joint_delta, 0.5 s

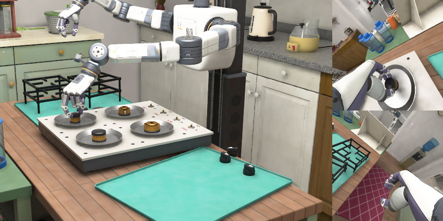R joints 98 77 -74 106 80 -80 29, 531 -399 268, 0 -1 -100, 100 1 0, 31, tips 15 24 124, 24 69 126, 6 69 125, -10 40 66, -21 39 60. L joints 87 31 -90 59 61 -61 50, 768 265 96, 0 -1 -100, -97 -26 0, 29, tips 14 -22 125, 24 -65 125, 6 -67 125, -10 -43 56, -22 -42 51. Torso joints 640. Base. Camera 1359 1857 628, -50 -82 -30, -86 52 1

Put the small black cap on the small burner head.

R500500500500500500500501t500500500i500500500m500500500r500500500l500500500 L508500504503503490497508t500505500i500495500m500495500r500500500l501501500 B500500500
